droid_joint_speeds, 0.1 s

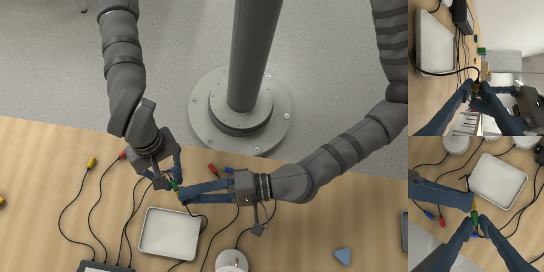R joints 73 -12 -70 42 -138 93 135, 628 172 88, 5 29 -96, 92 -38 -6, 12. L joints 20 47 -31 89 -60 33 -11, 637 222 93, 66 -73 -16, -4 -25 97, 12. Camera 735 370 893, -28 -24 -93, -61 79 -2

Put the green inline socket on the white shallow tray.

[0.00, 0.00, 0.00, 0.00, 0.00, 0.00, 0.00, 0.95, -0.09, -0.11, 0.08, -0.01, 0.05, 0.00, -0.13, 0.94]
